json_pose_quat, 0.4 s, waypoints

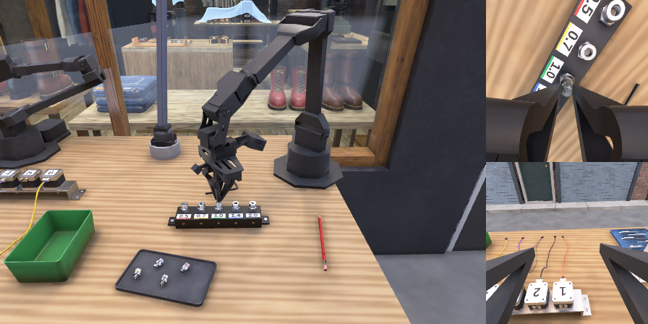R 268 -488 210, 96 10 -28, 12 -99 4, 66. L 320 243 69, 0 0 -100, -82 -57 0, 11. Camera 889 355 476, -87 -9 -48, -10 99 1
{"right": {"position": [0.268, -0.488, 0.210], "rotation": [0.020, -0.796, -0.058, -0.602], "gripper": 0.066}, "left": {"position": [0.320, 0.243, 0.069], "rotation": [0.002, -0.887, 0.462, -0.001], "gripper": 0.011}}

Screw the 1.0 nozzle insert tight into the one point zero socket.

{"right": {"position": [0.267, -0.488, 0.210], "rotation": [0.021, -0.796, -0.057, -0.602]}, "left": {"position": [0.322, 0.244, 0.069], "rotation": [0.001, -0.627, 0.779, -0.002], "gripper": 0.006}}
